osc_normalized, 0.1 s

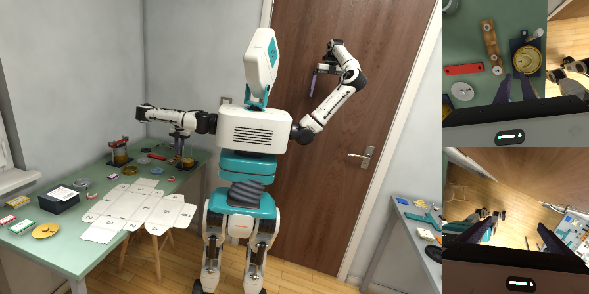R 331 -385 1358, 0 0 -100, 0 -100 0, 128. L 375 425 890, 0 -1 -100, -24 -97 1, 25. Base. Camera -1098 82 1566, 93 5 -38, 9 -99 9

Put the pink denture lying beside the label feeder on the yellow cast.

[0.000, 0.000, 0.000, 0.000, 0.000, 0.000, -1.00, -0.045, 0.134, 0.010, -0.007, -0.005, 0.017, 0.61, 0.000, 0.000, 0.000]
